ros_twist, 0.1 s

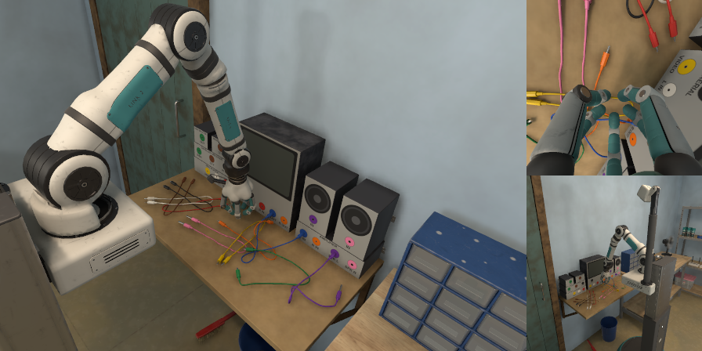R 559 43 87, 15 7 -99, 87 -49 9, 28, tips 0 -22 147, 21 -7 146, 13 18 146, -13 18 147, -21 -7 147. Base. Camera -96 -623 853, 63 55 -55, 69 -72 7

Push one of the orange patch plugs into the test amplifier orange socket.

twist: {linear: {x: -0.004, y: 0.044, z: -0.070}, angular: {x: 0.10, y: 0.36, z: 0.63}}
gripper: {position: 0.029}
thumb: {thumb_x: 0.000, thumb_y: 0.000, thumb_z: 0.000}
index: {index_x: 0.000, index_y: 0.000, index_z: 0.000}
middle: {middle_x: 0.000, middle_y: 0.000, middle_z: 0.000}
ring: {ring_x: 0.000, ring_y: 0.000, ring_z: 0.000}
little: {little_x: 0.000, little_y: 0.000, little_z: 0.000}
cmd_vel: {linear: {x: 0.000, y: 0.000}, angular: {z: 0.00}}
